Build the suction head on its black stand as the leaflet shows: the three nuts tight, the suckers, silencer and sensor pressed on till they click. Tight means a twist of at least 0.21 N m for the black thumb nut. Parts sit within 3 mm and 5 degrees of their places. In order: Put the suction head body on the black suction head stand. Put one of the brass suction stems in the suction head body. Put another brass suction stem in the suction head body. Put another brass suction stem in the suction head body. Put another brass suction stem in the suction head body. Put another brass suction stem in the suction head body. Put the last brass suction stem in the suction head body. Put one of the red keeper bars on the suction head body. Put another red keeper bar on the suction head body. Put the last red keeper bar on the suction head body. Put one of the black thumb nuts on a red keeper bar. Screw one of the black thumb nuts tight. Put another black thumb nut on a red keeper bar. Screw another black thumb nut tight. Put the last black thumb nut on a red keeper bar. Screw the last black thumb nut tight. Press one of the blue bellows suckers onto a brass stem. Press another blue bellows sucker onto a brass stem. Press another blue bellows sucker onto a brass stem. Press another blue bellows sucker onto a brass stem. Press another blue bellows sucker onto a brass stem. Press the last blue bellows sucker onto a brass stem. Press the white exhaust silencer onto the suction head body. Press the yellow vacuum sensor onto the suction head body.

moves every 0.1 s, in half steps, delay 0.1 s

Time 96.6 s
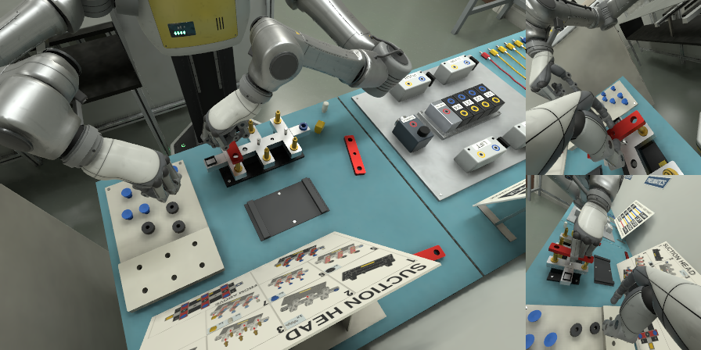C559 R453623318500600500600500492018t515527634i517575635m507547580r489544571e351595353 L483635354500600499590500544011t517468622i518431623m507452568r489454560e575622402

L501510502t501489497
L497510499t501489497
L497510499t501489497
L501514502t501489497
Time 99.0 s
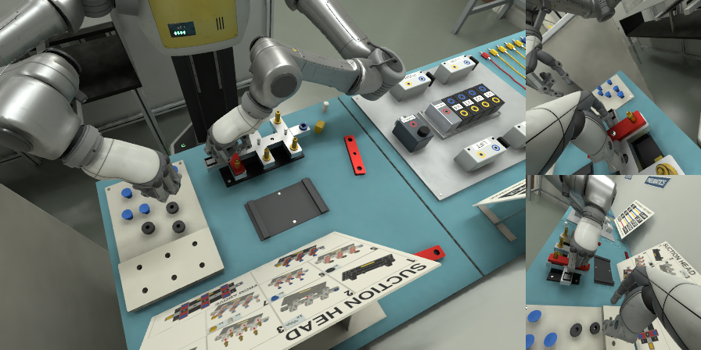C559 R453623318500600500600500492018t515527634i517575635m507547580r489544571e351595353 L482643353500600499590500544017t516472622i518427623m507452568r489454561e575627404

L511442501500502500500t499507500i499493500m500501509r500501506
L532440496500504500500m500500507r500501506
L565456488500508500500
L589482482500512500500m500500503r500501503
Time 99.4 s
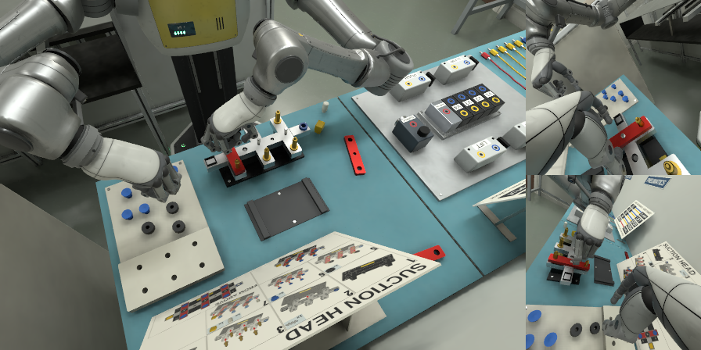C559 R453623318500600500600500492018t515527634i517575635m507547580r489544571e351595353 L487632352500600499591500542029t515481622i517418623m507453578r489456569e579618405

L599504481500512500500
L600518483502512499500r500500501
L599524488502512499500
L597524495500512500500
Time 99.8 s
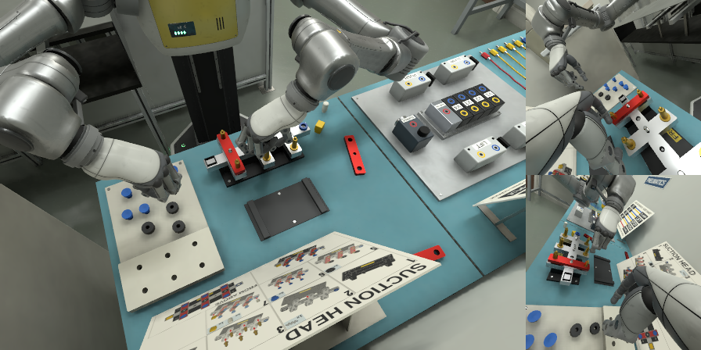C559 R453623318500600500600500492018t515527634i517575635m507547580r489544571e351595353 L508634348500600499594501534029t515481622i517418623m507453580r489457571e588617415

L599524502500512500500
L598524511501512497500
L596524518501512497500
L594524525499514498500
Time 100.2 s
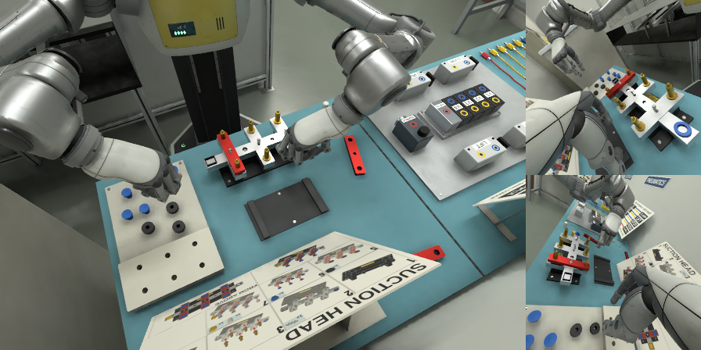C559 R453623318500600500600500492018t515527634i517575635m507547580r489544571e351595353 L529639348500600499597501525029t515481622i517418623m507453580r489457571e594617426

L594522531500514500500
L591524536502512499500
L587526537501510497500
L578528534501510497500
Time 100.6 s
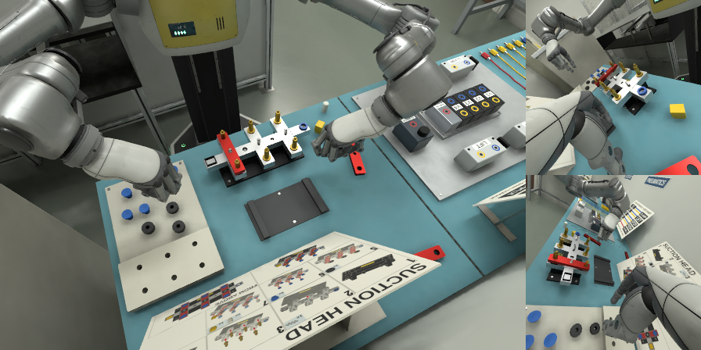C559 R453623318500600500600500492018t515527634i517575635m507547580r489544571e351595353 L550645355499600499599501516029t515481622i517418623m507453580r489457571e600616438

L562532529502508499500
L540530519502506499500
L518522509
L503514503
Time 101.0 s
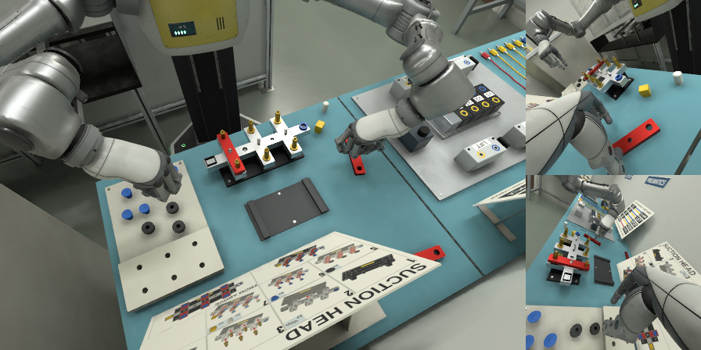C559 R453623318500600500600500492018t515527634i517575635m507547580r489544571e351595353 L562652360499600500599501510029t515481622i517418623m507453580r489457571e601617443

hold
hold
L498498501499500498500
hold
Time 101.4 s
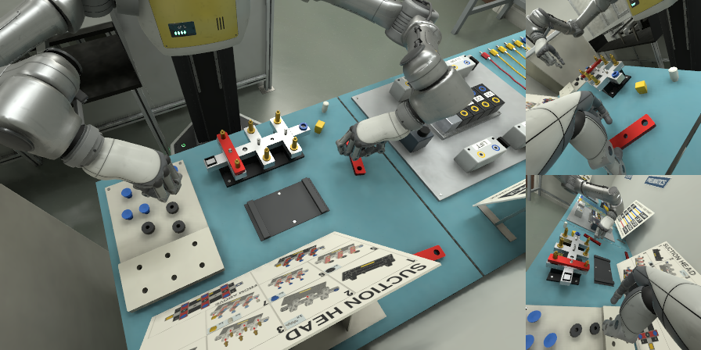C559 R453623318500600500600500492018t515527634i517575635m507547580r489544571e351595353 L562653360500600500599500510029t515481622i517418623m507453580r489457571e601618443

hold
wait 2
L497498503
L496498501
hold
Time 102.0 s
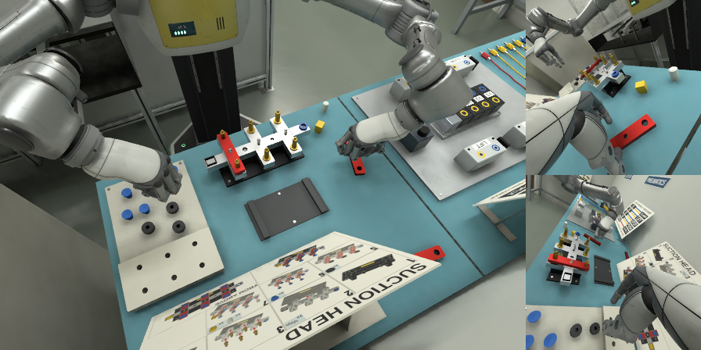C559 R453623318500600500600500492018t515527634i517575635m507547580r489544571e351595353 L562653360500600500599500510029t515481622i517418623m507453580r489457571e601618443

hold
hold
L498500507t500498500i500503500
L499504511t501496500i501505500
L500510513500498500500
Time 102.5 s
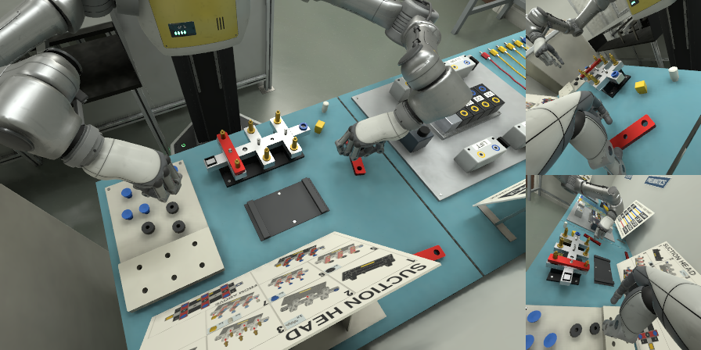C559 R453623318500600500600500492018t515527634i517575635m507547580r489544571e351595353 L562654361500600500599500510025t515478622i517422623m507453580r489457571e601618444

L499516511i500502500
L498524507i500502500
L499526503t500496499i500505499m500500498r500500498
L499520503t500501500i500500501m500499500r500500501
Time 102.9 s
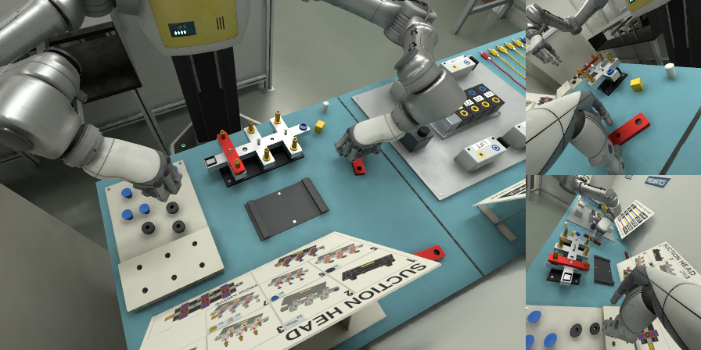C559 R453623318500600500600500492018t515527634i517575635m507547580r489544571e351595353 L562659362500600500599500511020t515475622i517426623m507453579r489456570e601620446

L499512503t500499500i500498500r500500501
L499506503m500500501r500500501
hold
hold
Lt500499500i500500501
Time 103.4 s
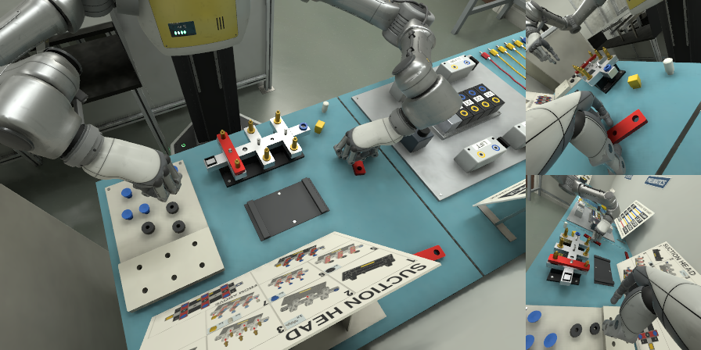C559 R453623318500600500600500492018t515527634i517575635m507547580r489544571e351595353 L562660362500600500599500511021t515476622i517424623m507453580r489457572e601621446

Lt501495500i500503501
hold
Li500504501
Lt501496501i501504501
Lt501496500i501504500
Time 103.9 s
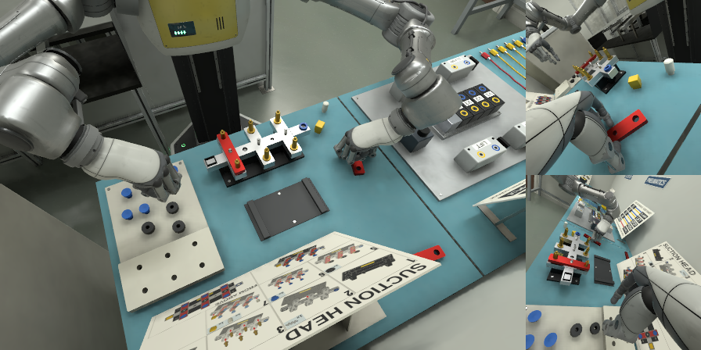C559 R453623318500600500600500492018t515527634i517575635m507547580r489544571e351595353 L561660362500600500599500511013t516470622i518428623m507453580r489457572e601621446

L501502502t501495500i501504500
Lt500499500i499500500
Lt500496499i500504499m500500499r500500499
Lt501492497i501508497m500500497r500500497
L501500502t501488496i502511496m500500496r500500497
L499488503t501489497r500500497
